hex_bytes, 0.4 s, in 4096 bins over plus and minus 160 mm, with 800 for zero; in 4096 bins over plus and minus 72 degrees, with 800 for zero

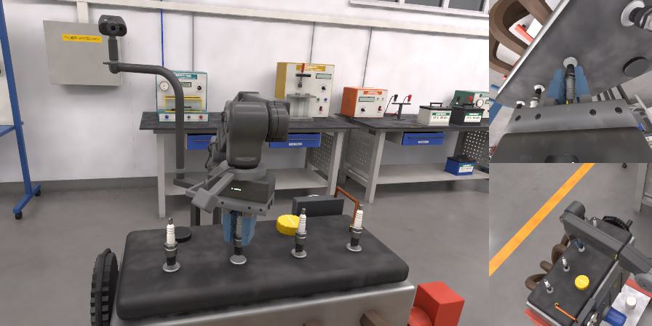R 5 273 481, 0 100 0, -95 0 31, 18. Camera 330, 2 30 95, 100 -5 0

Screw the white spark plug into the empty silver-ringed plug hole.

8058028007FE7FDD2CDF9
